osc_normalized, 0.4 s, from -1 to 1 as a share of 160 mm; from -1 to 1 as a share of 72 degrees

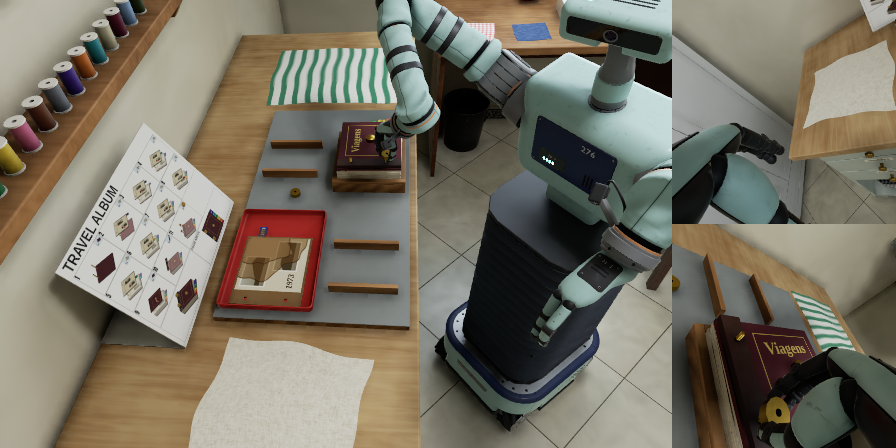R 346 -320 1025, 0 0 -100, -9 -100 0, 18, tips 12 23 104, 21 52 106, 5 54 105. L 497 260 1205, 0 0 -100, -100 0 0, 81, tips 13 10 103, 18 -89 104, 3 -90 105. Base. Camera 903 391 1798, -32 -58 -75, -82 56 -8

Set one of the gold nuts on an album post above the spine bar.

[-0.001, 0.001, -0.015, 0.000, 0.000, 0.000, 0.93, 0.000, 0.000, 0.000, 0.000, 0.000, 0.000, 0.000, 0.000, 0.000, 0.000, 0.000, 0.000, 0.000, 0.000, 0.000, -1.00, 0.000, 0.000, 0.000, 0.000, 0.000, 0.000, 0.000, 0.000, 0.000, 0.000, 0.000, 0.000]
